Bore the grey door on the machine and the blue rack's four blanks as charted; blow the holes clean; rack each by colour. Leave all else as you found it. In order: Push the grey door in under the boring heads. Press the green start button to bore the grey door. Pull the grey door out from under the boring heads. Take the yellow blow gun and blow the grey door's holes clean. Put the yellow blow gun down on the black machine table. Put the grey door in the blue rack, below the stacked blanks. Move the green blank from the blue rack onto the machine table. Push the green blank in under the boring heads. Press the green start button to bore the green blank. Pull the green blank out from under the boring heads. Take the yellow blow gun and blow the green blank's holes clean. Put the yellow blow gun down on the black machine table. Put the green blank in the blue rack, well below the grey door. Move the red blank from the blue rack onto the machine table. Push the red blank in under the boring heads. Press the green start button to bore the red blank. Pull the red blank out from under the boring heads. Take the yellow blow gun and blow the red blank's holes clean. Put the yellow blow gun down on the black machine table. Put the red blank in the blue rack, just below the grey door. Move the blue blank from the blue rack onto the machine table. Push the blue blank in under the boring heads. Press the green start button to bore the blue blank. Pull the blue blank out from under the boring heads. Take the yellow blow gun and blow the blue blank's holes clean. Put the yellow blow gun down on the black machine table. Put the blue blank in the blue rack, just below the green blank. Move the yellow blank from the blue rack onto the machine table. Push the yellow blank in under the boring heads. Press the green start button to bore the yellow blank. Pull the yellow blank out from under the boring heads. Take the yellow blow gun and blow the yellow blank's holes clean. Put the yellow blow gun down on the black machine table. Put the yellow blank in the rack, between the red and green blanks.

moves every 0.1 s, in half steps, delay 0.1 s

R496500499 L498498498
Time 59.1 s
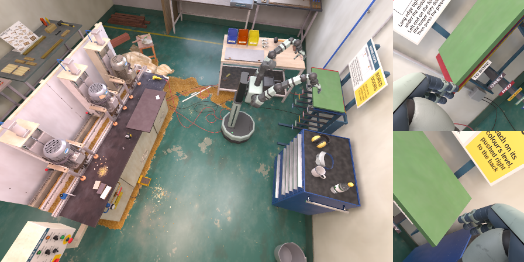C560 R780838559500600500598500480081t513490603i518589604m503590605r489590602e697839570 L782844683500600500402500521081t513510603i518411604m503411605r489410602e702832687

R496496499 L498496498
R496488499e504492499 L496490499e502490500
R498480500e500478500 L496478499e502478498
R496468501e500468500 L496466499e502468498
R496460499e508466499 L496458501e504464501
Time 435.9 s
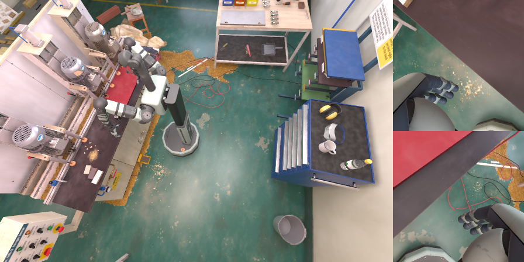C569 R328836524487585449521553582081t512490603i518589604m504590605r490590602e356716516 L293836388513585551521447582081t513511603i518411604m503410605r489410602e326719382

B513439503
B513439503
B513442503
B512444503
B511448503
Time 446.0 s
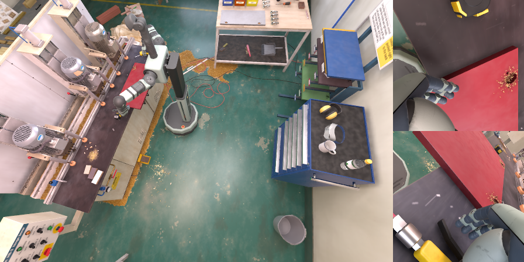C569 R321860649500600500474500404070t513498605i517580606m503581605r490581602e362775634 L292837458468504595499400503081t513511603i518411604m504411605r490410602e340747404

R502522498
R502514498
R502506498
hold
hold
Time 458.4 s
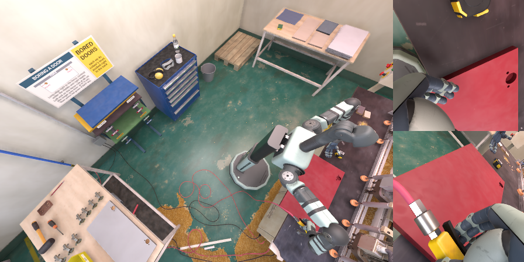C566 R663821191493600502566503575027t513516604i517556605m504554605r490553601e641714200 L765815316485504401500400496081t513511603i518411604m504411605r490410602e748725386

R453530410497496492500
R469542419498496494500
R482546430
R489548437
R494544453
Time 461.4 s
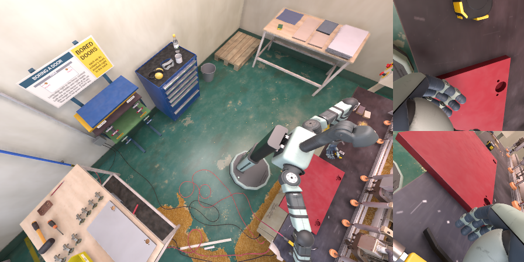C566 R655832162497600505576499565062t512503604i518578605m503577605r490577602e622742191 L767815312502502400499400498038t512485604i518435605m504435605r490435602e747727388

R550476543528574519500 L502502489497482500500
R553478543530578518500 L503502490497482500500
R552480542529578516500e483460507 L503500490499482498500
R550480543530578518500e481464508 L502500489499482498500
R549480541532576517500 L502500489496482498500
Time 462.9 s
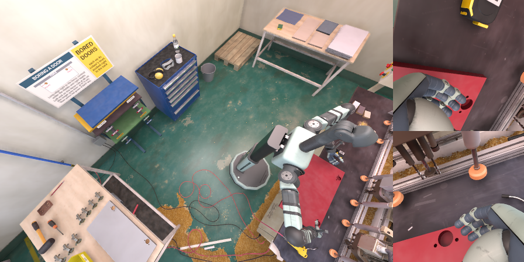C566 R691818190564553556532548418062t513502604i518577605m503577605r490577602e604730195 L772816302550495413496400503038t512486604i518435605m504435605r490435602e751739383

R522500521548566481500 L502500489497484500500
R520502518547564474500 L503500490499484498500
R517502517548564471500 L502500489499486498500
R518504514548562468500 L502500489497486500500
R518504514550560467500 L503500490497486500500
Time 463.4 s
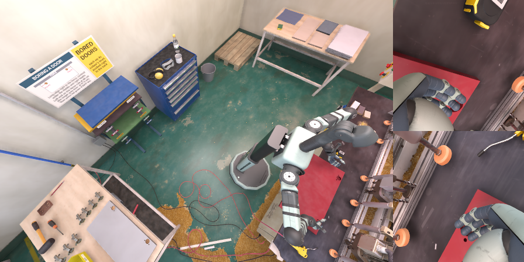C566 R699817195597517515495582443062t513502604i518577605m503577605r490577602e607739193 L774817298564494423495400504038t512486604i518435605m504435605r490435602e754742377

R519502516548560468500 L503502490499486498500
R520500518547560469500 L503500490499486498500
R519502516542554473500 L503500490499486498500
R515502511533542477500 L500500493499490498500
R510500507521526485500 L499500496499494498500
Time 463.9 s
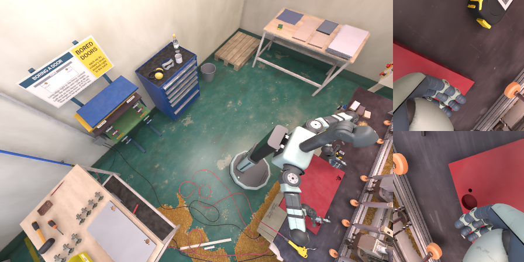C566 R705817197592493461501599486062t513502604i518577605m503577605r490577602e620749192 L775817296573492433493400504038t512486604i518435605m504435605r490435602e756745370

R502498503510512493500
R497498502
hold
hold
hold
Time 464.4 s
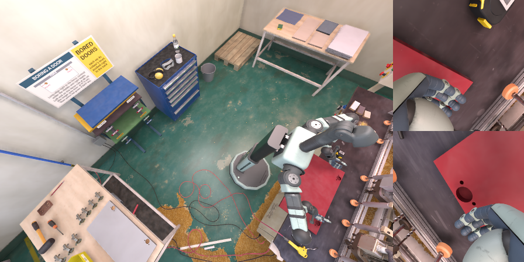C566 R706817198586491449507600495062t513502604i518577605m503577605r490577602e624751192 L776817295575491435493400505038t512486604i518435605m504435605r490435602e757746368

L498498501
hold
hold
R497500500
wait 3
B497500499
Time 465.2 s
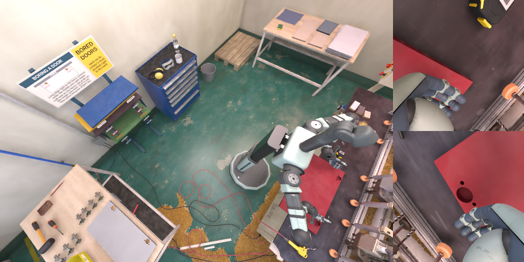C566 R706817197586491450507600495062t513502604i518577605m503577605r490577602e624751192 L776817295575491435493400505038t512486604i518435605m504435605r490435602e757746368

B488501498
B476502495
B463502492
B452503490
B445504489
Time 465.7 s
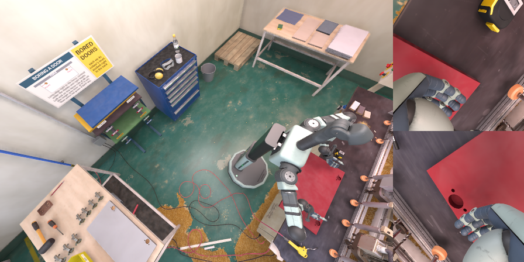C566 R698818202585492448506600495062t513502604i518577605m503577605r490577602e614751198 L769818298574492434493400505038t512486604i518435605m504435605r490435602e750746373

B440504487
B438504487
B438504487
B442504488
B448504489
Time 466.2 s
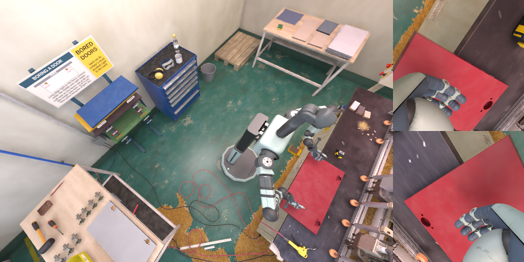C566 R666817221583491444507600494062t513502604i518577605m503577605r490577602e584751221 L742817314571491430493400505038t512486604i518435605m504435605r490435602e727746388

B455503490
B465502492
B477502495
B489501498
hold
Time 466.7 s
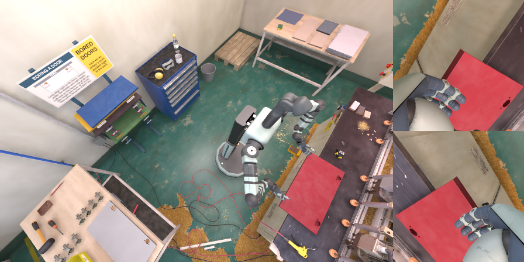C566 R645817235581491442507600494062t513502604i518577605m503577605r490577602e563751237 L724817326569491428493400506038t512486604i518435605m504435605r490435602e713746400

hold
hold
hold
hold
hold
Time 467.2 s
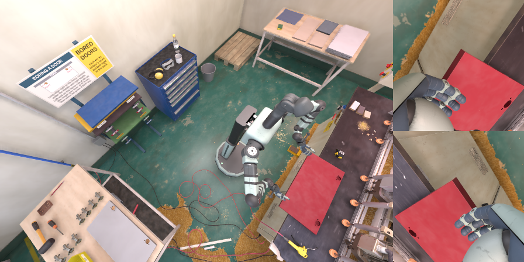C566 R646818234581491442506600494062t513502604i518577605m503577605r490577602e563751237 L724817325569492428493400505038t512486604i518435605m504435605r490435602e712746400

hold
hold
hold
R505508511t500502500i500497500m500499500r500498500 L488508494
R513518525500498500500t500506500i500494500m500495500r500495500 L476518483500502500500
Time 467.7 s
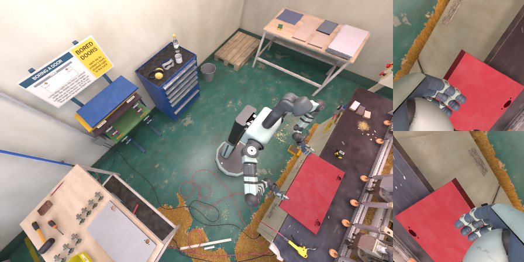C566 R645817235581491442506600494062t513502604i518577605m503577605r490577602e563751237 L724817325569491428493400505038t512486604i518435605m504435605r490435602e712746400

R527534542500496500500t500509500i500491500m500492500r500492500 L460532467
R538548557500494500500t500506500m500490500 L445542453500504500500
R545556566501494502500t500505500i500494500m500495500r500495500 L436552445
R547560570501494502500t500504500i500496500m500495500r500495500 L432554443500504500500
R547560570500494500500t500510499i499494500m500498500 L429554442501506502500
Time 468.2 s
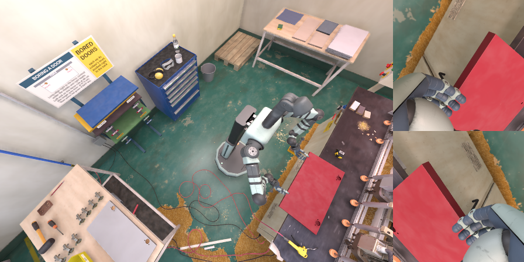C566 R654828247583492445506600495044t513510604i518568605m503567605r490569602e579761240 L713827315567492426494400505038t512486604i518435605m504435605r490435602e711757383

R547558570500494500500t499500500i500499500m500499500r500499500 L431554444
R546550558501494502500t500502500i500499500m500499500r500499500 L446548448500504500500
R544540537501496502500t500498500i500501500 L465538451500504500500
R541526510t500499500 L496524456
R542512487500498500500 L521514460
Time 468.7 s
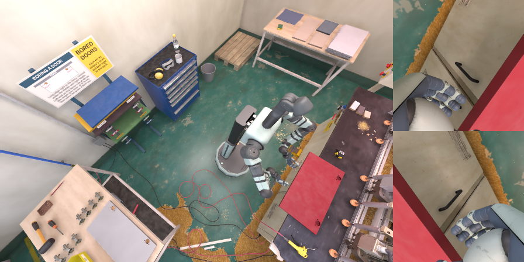C566 R667843262586493449506600495037t513515604i518564605m503565605r490566602e595775249 L698841299564492424494400505038t512486604i518435605m504435605r490435602e703773368

R542502470 L537504466
R544500461 L543500464
R540500464 L543498464
R537498466 L541500468
R533498471 L533500474
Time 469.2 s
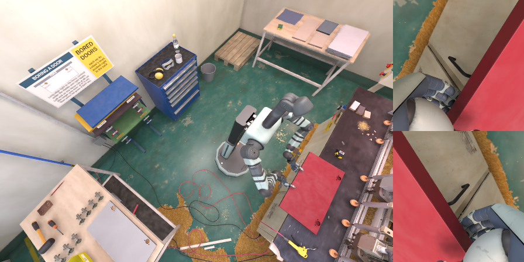C566 R679845255586493449506600495038t512514604i518564605m503565605r490565602e595777250 L707842288564492423494400505038t512486604i518435605m504435605r490435602e702777372

R527498476498500497500 L527498479499500498500
R518500484494500495500 L520500483495500493500
R512500489493500493500 L513500488493500490500
R508500494494500492500 L504500492493502493500
R504500495495500493500 L502500496495502496500
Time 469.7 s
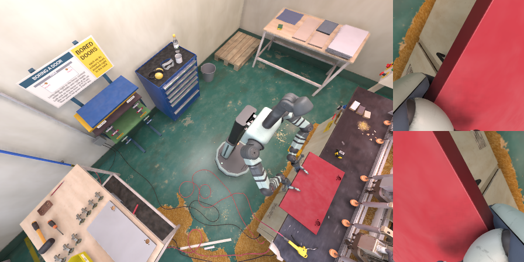C566 R686845249586489450508599493038t512514604i518564605m503565605r490565602e598778252 L714843283564489424491401507038t512486604i518435605m504435605r490435602e701778369

R503502498 L502500499498500497500
hold
R502502499t501501501
hold
R500502500498500497500t500501500i500499500m500499500r500499500 Lt500498500i500502500m500502500r500502500
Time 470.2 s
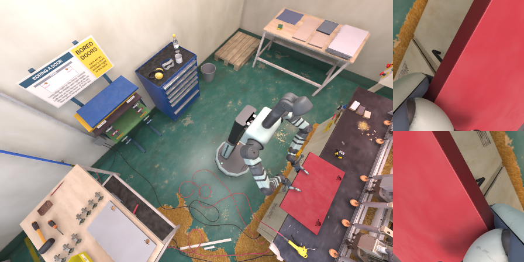C566 R687845248585486450511599491039t512513604i518564605m503565605r490565602e599778253 L715843282563484424488401510038t512486604i518435605m504435605r490435602e700778368

Rt500501500i500496501m500496501r500495500 Lt500495500i500505500m500505500r500505500
Li500505500m500505500r500505500
Ri500495500m500495500r500495500 Lt500496500i500505500m500505500r500505500
Ri500494500m500494500r500495500 Lt500501500i500505500m500505500r500505500
Rt500501500i500493500m500494500r500495500 Li500505500m500505500r500506500
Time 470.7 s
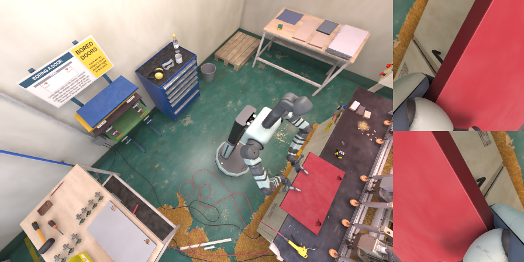C566 R687844248585486450511599490035t513512605i517560606m503561606r490560602e599779253 L715843282563484424488401510028t512482604i518441605m504440605r490440602e700778368

Ri500494500m500495500r500495500 Li500506500m500505500r500506500
Rt501510499i500495498m500498499r500494500 Li500501500m500505500r500506500
Rt502528493i499486495m500494497r500494499 Lt501491499i500506499m500503499
Rt504541484i499477490m501489495r500494498 Lt503473492i499515494m500506496r500504498
Rt504535483i499474488m501486493r501491497 Lt505461482i499523489m500511494r500508497
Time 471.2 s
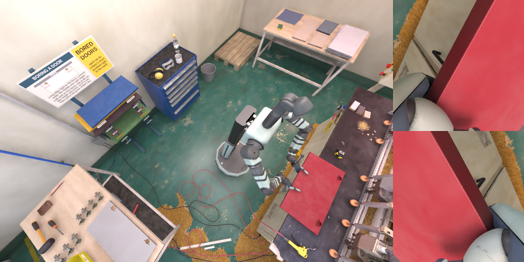C566 R687845248585486450510599490022t513521603i517556605m503556605r490555603e599778253 L715843282563485424488401510024t512482604i518445606m504445606r490447603e700778368

Rt503525487r501491497 Lt504467482i499525487m500513493r501510496
Rm500487494 Lt504468483i500527488m500515494r501509497
R497500500496500491500 L498496501496500498500
R497496500495500489500m500488495r500491497 L500492500494500495500t504468482i500526488
R498486501492500486500 L500482500493500493500m502514494
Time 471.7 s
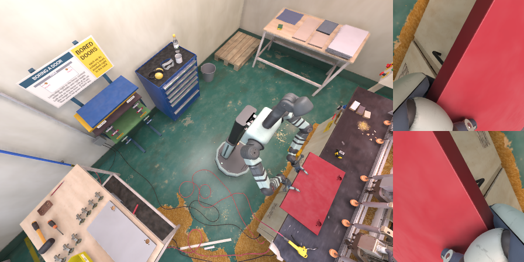C566 R687845248586487450509599491012t514529602i518554605m504554604r490554602e599778253 L715843282563485424488401509012t513472603i517447605m502448604r490448602e700778368

R498472501491500484500 L502468499491500491500
R497448502492502486500 L502444499491500494500
R495428503t502523489r501490496 L498426501492502496500
R496412505 L496414505
R496412505495502489500 L499414506
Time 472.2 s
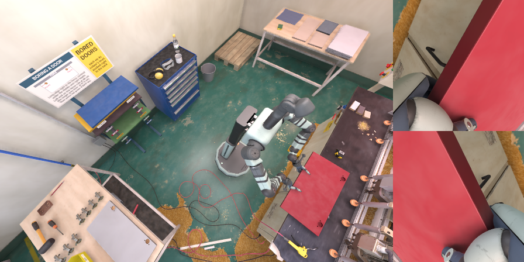C566 R687837248585483450512598487013t514531601i519556605m504556605r489555602e598774250 L715835281562481424485402512012t513472603i518447605m503447605r490448602e703773369

R498434504 L500434503
R498458501 L501458502495502496500
R500476500 L500476500t503469482i499527486r501510496
hold
R498492501
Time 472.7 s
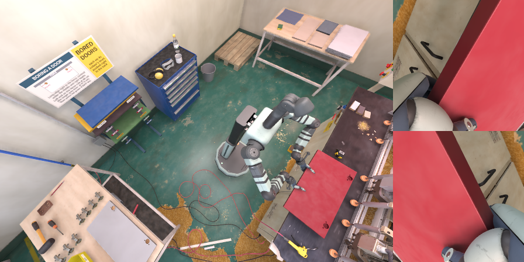C566 R687823249584481449513598486013t514531601i519556605m504556605r489555602e595768246 L715821282561480423484402513012t513472603i517447605m503447605r490448602e707766373

Rt501522489i498472487m500486494
hold
B498496505
Lt502469483 B494489514
Rt501521490 B489481525
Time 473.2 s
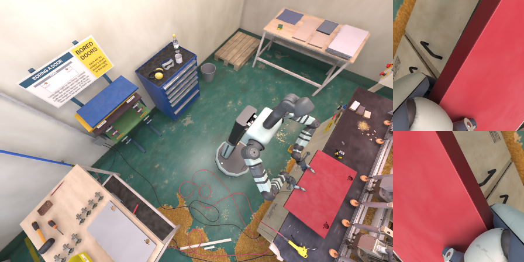C566 R687823249584482449513598486013t514531601i518556605m503556605r489555602e595768246 L715821282561480423484402513012t513472603i517447605m503447605r490448602e706766374

B486475535
B482468544
B479461553
B476455560
Rr502489495 B474450567
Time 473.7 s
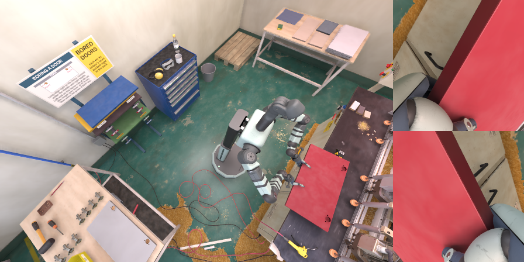C566 R686823258591481462515598488013t513531601i518556605m503556605r489555602e595768241 L709821295571480433482402510012t513472603i517447605m503447605r490448602e688766384

B472446571
Rt501520491 B472444574
Rr500491496 L497492500 B471441578
B470440580
Lt501469483 B470440580
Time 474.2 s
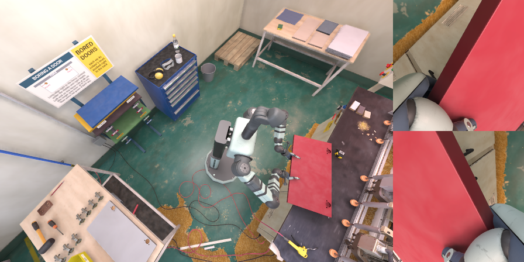C566 R681823273598481488518598493013t513531601i518556605m503556605r490555601e598768232 L693821315587480455480402505012t513472603i517447605m503447605r490448602e648766395

B470442578
B472445574
B473448569
B475452564
B477457558
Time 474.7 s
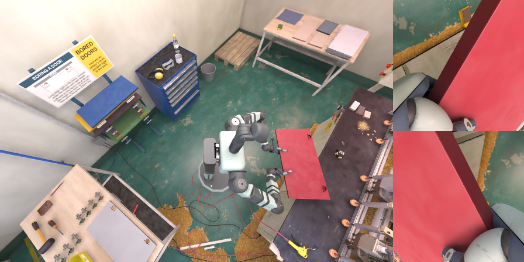C566 R671823287597481516519598498013t513531601i518556605m503556605r490555601e604768225 L671820331596480482479402499012t512472603i517447605m503447605r490448602e605766395

Rt500519492 L498492501497500495500 B480462551
B483469542
B487477532
Lt501470484 B491484523
B495491512
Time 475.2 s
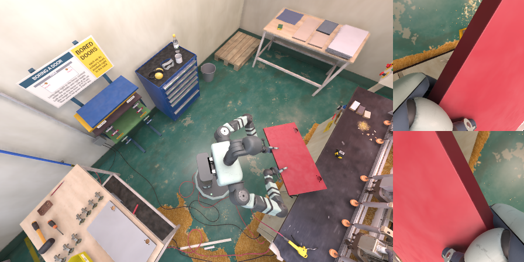C566 R663823294592481534519598502013t513531602i518556605m503556605r490555601e608768221 L655820337598480500480402495012t512472603i517447605m503447605r490448602e579766388

B498497505
B500500504
B499502509
B498502514
L493492500 B497502520
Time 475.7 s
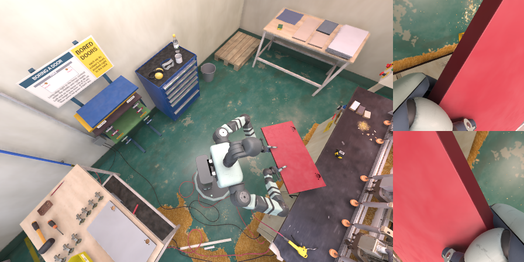C566 R663823296591482536519598502013t513531602i518556605m503556605r490555601e610768222 L653821339598480503480402495012t512472603i517447605m503447605r490448602e574766388

B496502525
B495503530
B495504534
B495505538
B494505543
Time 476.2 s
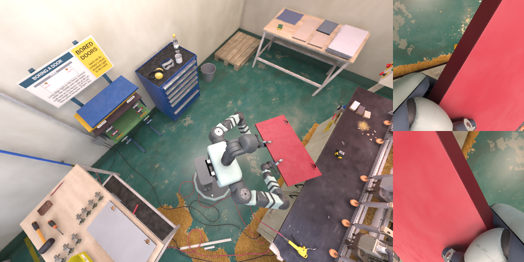C566 R658823313587481546519598504013t513531602i518556605m503556605r490555601e613768233 L644821355597480513481402493012t512472603i517447605m503447605r490448602e561766395

B493505548
B492506553
B492507557
B492507559
B491507563
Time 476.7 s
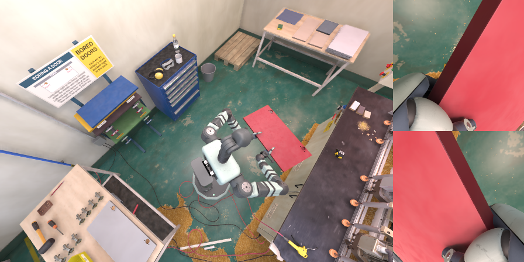C566 R646823342577482561517598508013t513531602i518556605m503556605r490555601e617768255 L625821380593480531483402489012t512472603i517447605m503447605r490448602e536766404

B490507568
Lt500470485r501511495 B490507570
B489508573
B489509575
B488509578
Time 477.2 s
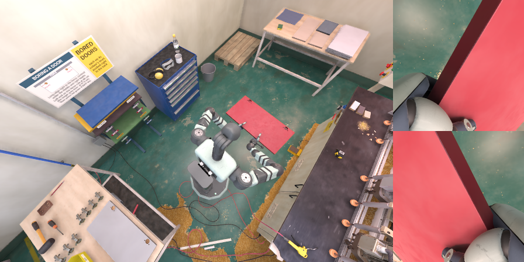C566 R625823373561482577515598512013t513531602i518556605m503556605r490555601e616768285 L595821405583480551485402486012t512472603i517447605m503447605r490448602e499766408

B488509580
B488509582
B488509584
B488509583
B487509585
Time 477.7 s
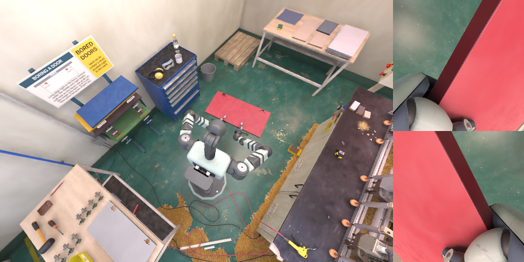C566 R582823409531481593510598516013t513531602i518556605m503556605r490555601e604768319 L543821429562480576491402482012t511472603i517447605m503447605r490448602e456766401

B487509585
B487509586
B488509585
B487509586
B487509584
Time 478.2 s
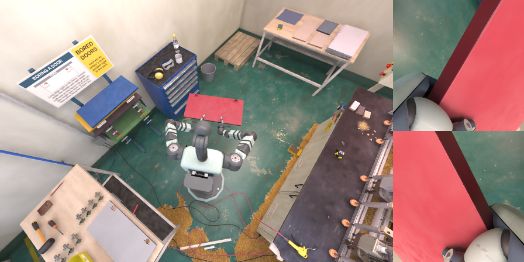C566 R531823427500481598505598519013t513531602i518556605m503556605r490555601e581768350 L488821433534480592497402480012t511472603i517447605m503447605r490448602e414766379

Rt501520491i499471486m501485493 B488509583
B488509583
B488509581
B489509578
B489508577
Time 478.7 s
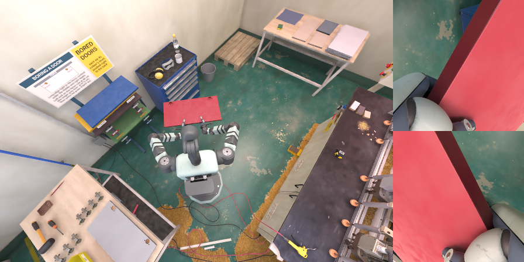C566 R479823428469481593499598519013t513531602i517556605m504556605r490555601e551768370 L436821421503480598504402480012t511472603i517447605m503447605r490448602e383766346

B489508574
B489508570
B490507568
B491507565
B491507562
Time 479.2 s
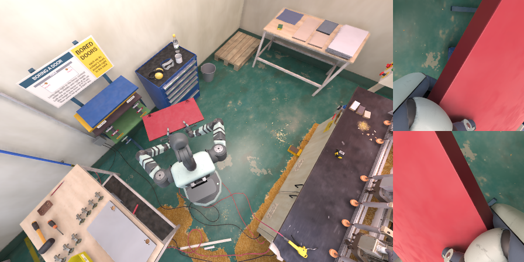C566 R435823415444481581493598518013t513531602i517556605m504556604r490555601e520768380 L395821397476480595509402482012t511472603i517447605m503447605r490448602e365766310

B492507558
B492506553
B493505550
B493505545
B494505540
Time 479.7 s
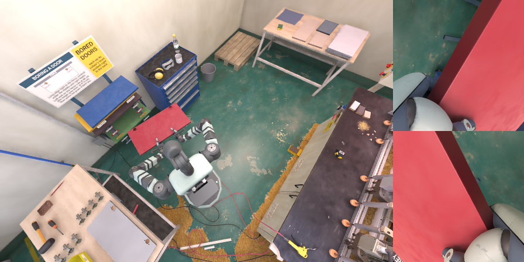C566 R404823398428481567490598516013t513531602i517556605m504556604r490555601e494768382 L369821371456480588513402484012t511472603i517447605m503447605r490448602e358766280

B495504536
Lt502471485i499528485m501515493r500510496 B496503532
B496503527
B497503521
B498502516
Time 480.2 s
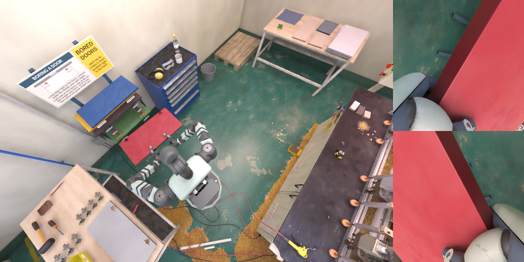C566 R387823384420481557488598515013t513531602i517556605m504556604r490555601e479768380 L356821352445480581515402486012t511472603i518447605m504447605r489448602e358766261

B499501511
B499500506
hold
hold
hold
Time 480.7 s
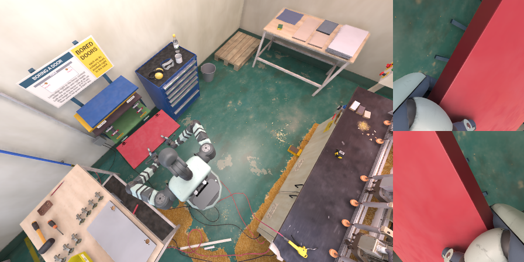C566 R383823379418481554487598514013t513531602i517556605m504556604r490555601e475768379 L353821347442480579515402487012t511472603i518447605m504447605r489448602e358766256

hold
hold
R510506490501500502500 L509506489501500502500
R517524483502500503500 L517524483
R524546475504500509500 L526546474505500504500
